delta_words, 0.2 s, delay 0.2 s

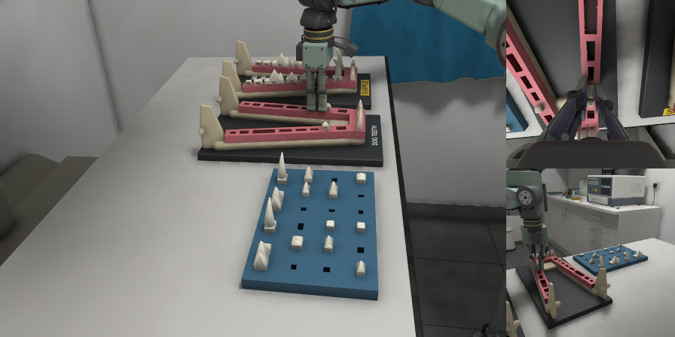R 118 463 1043, -1 100 0, 33 0 94, 11. Camera 538, -4 52 85, 100 7 0

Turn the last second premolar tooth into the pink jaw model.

R right 1 tipaway 0 open 10
